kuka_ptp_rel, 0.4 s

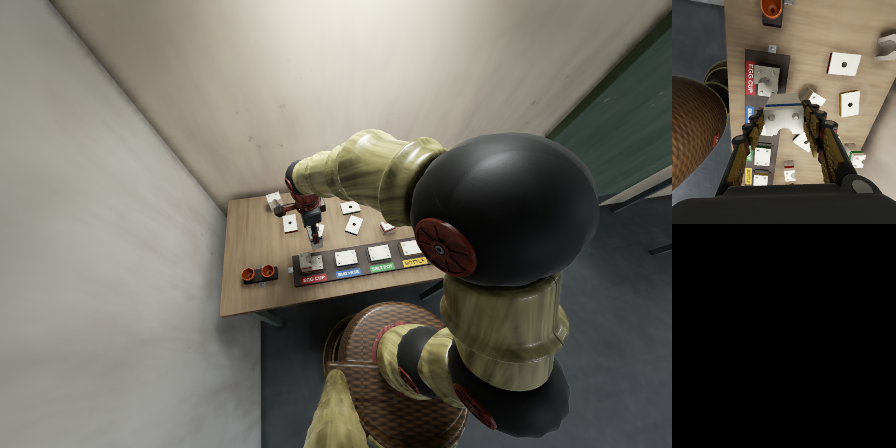R joints -39 -2 30 107 0 45 106, 391 293 1042, 1 1 -100, 92 38 1, 57. Torso joints 249. Camera 41 198 1722, 49 2 -87, 5 -100 0

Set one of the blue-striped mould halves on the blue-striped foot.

PTP_REL {A1 6.67, A2 -5.27, A3 3.54, A4 8.34, A5 0.11, A6 -6.55, A7 0.93}
GRIP(49.5)
